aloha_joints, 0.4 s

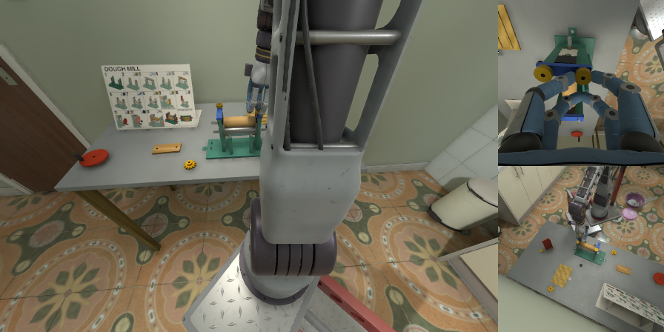R joints 51 8 114 11 61 165, 614 -309 193, 11 13 -99, -74 67 0, 18, tips 18 -14 146, 18 21 146, -18 4 145, -18 -5 145. Torso joints 308. Base. Head -51 47. Camera 291 128 480, 43 -53 -73, -78 -62 0
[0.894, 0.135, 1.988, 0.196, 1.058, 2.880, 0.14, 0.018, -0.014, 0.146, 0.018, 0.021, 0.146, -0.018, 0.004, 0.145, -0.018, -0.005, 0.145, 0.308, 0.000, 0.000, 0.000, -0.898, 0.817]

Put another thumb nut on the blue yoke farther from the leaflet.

[0.895, 0.131, 1.996, 0.201, 1.036, 2.979, 0.03, 0.018, -0.008, 0.142, 0.018, 0.001, 0.138, -0.018, -0.037, 0.112, -0.018, 0.036, 0.112, 0.308, 0.000, 0.000, 0.000, -0.895, 0.817]
